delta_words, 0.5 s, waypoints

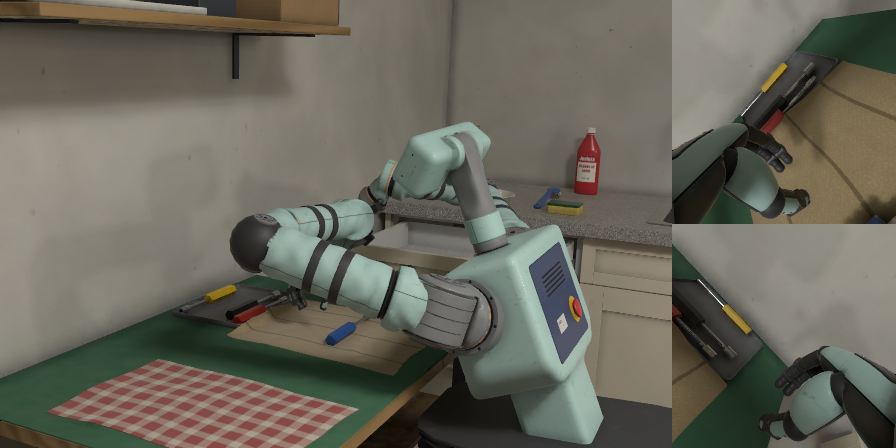R 17 424 1834, -15 99 7, -88 -17 45, 32, tips 12 17 105, 18 61 106, 4 62 105. L -33 493 1614, 7 100 -4, 89 -8 -45, 32, tips 13 -17 104, 17 -61 105, 3 -62 105. Base. Camera 1369, 1 20 98, 100 -3 0

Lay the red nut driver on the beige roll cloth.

R right 0 open 1t500500500i500500500m500500500 L left 121 away 47 tipnear 3 tipright 6 close 1t500500500i500500500m500500500 B500500500
